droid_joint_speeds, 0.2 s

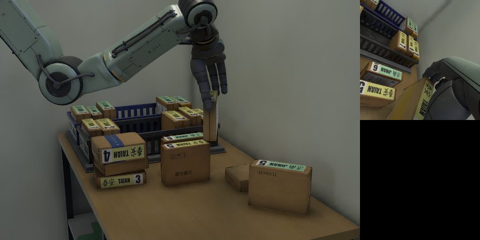R joints 35 30 94 40 -109 -75, 610 -221 238, 14 -9 -99, 58 82 1, 115, tips 19 -20 143, 28 135 143, 6 134 146, -16 130 143. Torso joints 678. Base. Camera -22 -1221 521, 46 84 -27, 88 -48 -1

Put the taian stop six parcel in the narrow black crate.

[-0.43, 0.06, -0.11, -0.04, 0.10, 0.01, 0.00, 0.000, 0.000, 0.000, 0.000, 0.000, 0.000, 0.000, 0.000, 0.000, 0.000, 0.000, 0.000, 0.000, 0.000, 0.000, 0.00]
